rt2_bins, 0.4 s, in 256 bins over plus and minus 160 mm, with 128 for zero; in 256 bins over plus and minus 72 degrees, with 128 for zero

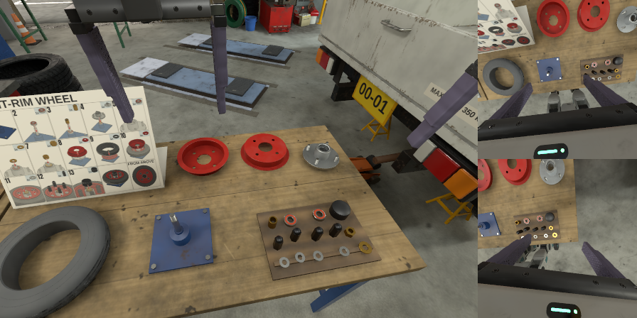R 346 -415 1122, 4 14 -99, -27 -95 -15, 128. L 439 36 1185, 0 0 -100, 0 -100 0, 128. Base. Camera 149 -13 1363, 68 -11 -72, -16 -99 0

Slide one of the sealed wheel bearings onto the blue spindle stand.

0 130 135 84 140 131 119 0 128 128 128 128 128 128 0 128 128 128
